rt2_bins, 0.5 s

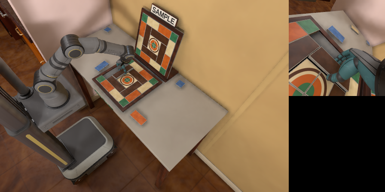R 485 -78 28, -1 -18 -98, 2 98 -18, 44, tips 13 9 105, 18 66 105, 3 66 105. Base. Camera 25 -777 960, 38 40 -83, 73 -68 1

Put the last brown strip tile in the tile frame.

0 128 121 129 128 128 128 86 128 124 128 128 133 128 128 132 128 128 128 128
